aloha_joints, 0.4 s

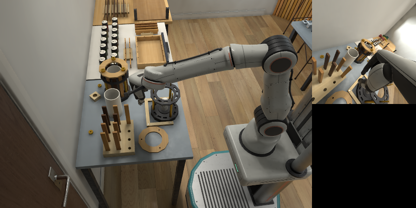R joints 11 10 103 -59 62 65, 612 -217 1071, 0 -3 -100, 34 -94 3, 5, tips 21 46 176, 22 83 178, 8 62 105, -14 57 94, -30 56 85. Torso joints 528. Base. Camera 618 544 1950, -8 -63 -77, -99 12 0
[0.188, 0.183, 1.803, -1.033, 1.085, 1.133, 0.04, 0.021, 0.046, 0.176, 0.022, 0.083, 0.178, 0.008, 0.062, 0.105, -0.014, 0.057, 0.094, -0.030, 0.056, 0.085, 0.528, 0.000, 0.000, 0.000]

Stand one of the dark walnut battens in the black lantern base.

[0.129, 0.339, 1.608, -1.087, 1.259, 1.200, 0.00, 0.023, 0.060, 0.172, 0.025, 0.070, 0.173, 0.009, 0.062, 0.101, -0.014, 0.057, 0.089, -0.030, 0.056, 0.081, 0.528, 0.000, 0.000, 0.000]
